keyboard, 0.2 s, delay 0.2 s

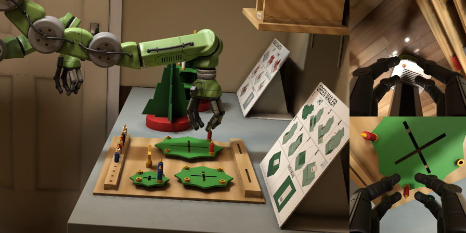R 122 495 1740, 4 100 -2, -88 4 48, 22, tips 18 -19 147, 18 19 147, -18 19 146, -18 -19 147. L -385 515 2203, -1 100 0, 79 0 -61, 26, tips 18 21 146, 18 -21 147, -18 -21 147, -18 21 147. Base. Camera 578, 1 26 97, 100 -6 0

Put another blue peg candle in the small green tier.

R> a36 r5 s33 q8
